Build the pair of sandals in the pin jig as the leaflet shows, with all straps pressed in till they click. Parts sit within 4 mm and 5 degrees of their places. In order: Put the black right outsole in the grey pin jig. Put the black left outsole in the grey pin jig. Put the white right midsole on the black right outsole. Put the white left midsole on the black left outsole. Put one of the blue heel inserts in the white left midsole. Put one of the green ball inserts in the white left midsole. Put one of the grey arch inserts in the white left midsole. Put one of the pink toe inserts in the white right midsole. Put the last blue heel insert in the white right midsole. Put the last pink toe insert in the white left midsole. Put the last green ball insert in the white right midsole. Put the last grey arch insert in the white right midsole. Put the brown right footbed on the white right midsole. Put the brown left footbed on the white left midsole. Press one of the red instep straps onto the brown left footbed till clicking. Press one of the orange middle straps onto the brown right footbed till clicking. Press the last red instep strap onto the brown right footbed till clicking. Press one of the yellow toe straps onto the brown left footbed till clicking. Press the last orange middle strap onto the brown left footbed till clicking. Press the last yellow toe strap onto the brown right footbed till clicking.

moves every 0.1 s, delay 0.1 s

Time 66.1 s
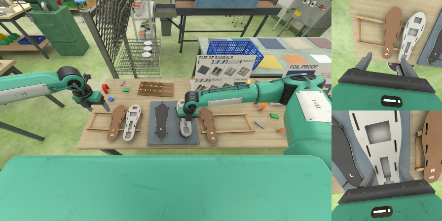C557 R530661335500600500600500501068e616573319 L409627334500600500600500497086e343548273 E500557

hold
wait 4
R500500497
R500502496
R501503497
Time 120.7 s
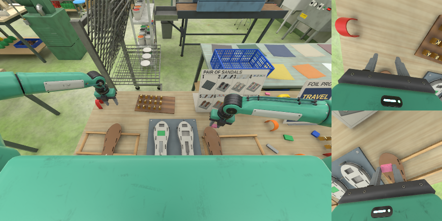C557 R568653324500600500597500475033e648566287 L407654365500600500600500507052e358554300 E500557

R436500510500488500500e454511555
R440505510500489500500e453513548
R447510508500490501500e454513539
R462517505501493501500e465516525
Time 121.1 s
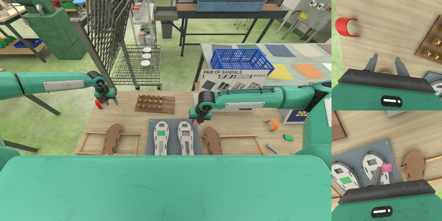C557 R541653328501600500600499492033e628571310 L407654364500600500600500507052e358553299 E500557

R478522503501495501500e477516513
R491521500
R498516500
R502508499
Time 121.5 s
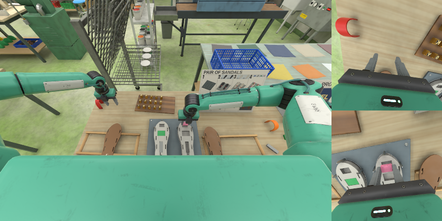C557 R530662330500600500600500500033e618577317 L407654364500600500600500507052e358554299 E500557

hold
R501499499
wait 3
R501500499
R502500499
